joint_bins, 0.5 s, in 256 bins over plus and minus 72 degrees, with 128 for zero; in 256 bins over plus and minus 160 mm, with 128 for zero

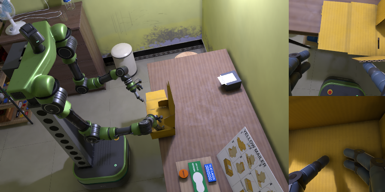R joints 3 9 92 56 -85 73, 605 -118 787, 43 26 -86, 16 -97 -21, 25, tips 0 -22 146, 12 21 147, -12 20 145. L joints -3 -10 123 37 -85 94, 481 145 824, 42 3 -91, 8 -100 0, 98, tips 0 58 145, 12 -57 147, -12 -57 146. Torso joints 559. Base. Camera 704 -1132 2339, -10 63 -77, 99 -4 -16

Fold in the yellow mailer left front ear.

128 128 128 128 128 128 88 128 128 128 128 128 128 128 128 128 120 151 106 125 125 139 200 128 128 128 128 128 128 128 128 128 128 128 128 128
